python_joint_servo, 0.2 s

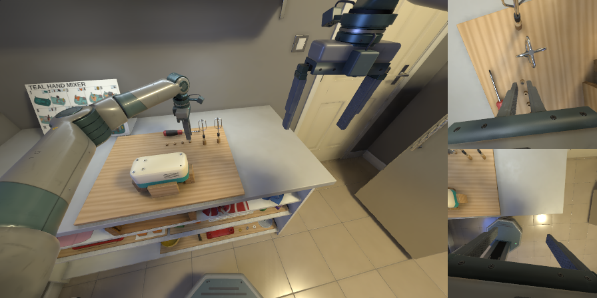R joints 127 47 -92 117 -56 101 -107, 451 -225 1194, 0 0 -100, 0 -100 0, 128. L joints 86 24 -82 68 84 -94 -43, 746 181 923, 0 0 -100, -100 -8 0, 25. Torso joints 671. Base. Camera 139 -1 1401, 73 0 -69, 0 -100 0
right.servo_j([2.211, 0.819, -1.598, 2.044, -0.977, 1.754, -1.866])
right.gripper.move(0.128)
left.servo_j([1.499, 0.426, -1.430, 1.185, 1.467, -1.642, -0.742])
left.gripper.move(0.025)
torso.move(0.671)
base.move(0.000, 0.000, 0.000)

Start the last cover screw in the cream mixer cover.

left.servo_j([1.496, 0.425, -1.431, 1.182, 1.466, -1.640, -0.744])
